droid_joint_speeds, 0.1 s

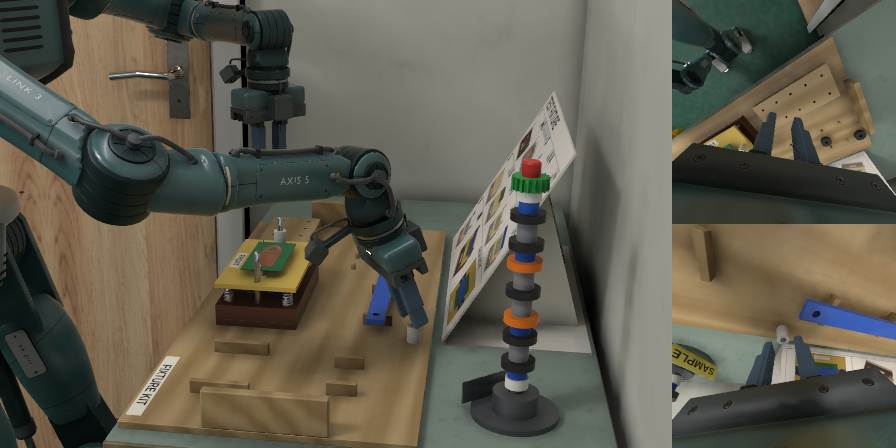R joints 58 9 -70 57 50 -63 17, 606 -21 51, 32 19 -93, -49 87 1, 28. L joints 42 69 -52 124 73 -92 4, 356 298 156, 0 0 -100, 71 70 0, 23. Torso joints 448. Base. Camera 669 -1205 557, -13 94 -31, 99 14 1

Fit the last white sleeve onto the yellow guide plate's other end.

[-0.07, -0.07, -0.05, -0.13, -0.10, 0.13, 0.00, 0.74, 0.00, 0.00, 0.00, 0.00, 0.00, 0.00, 0.00, 0.79, 0.000, 0.000, 0.000, 0.00]
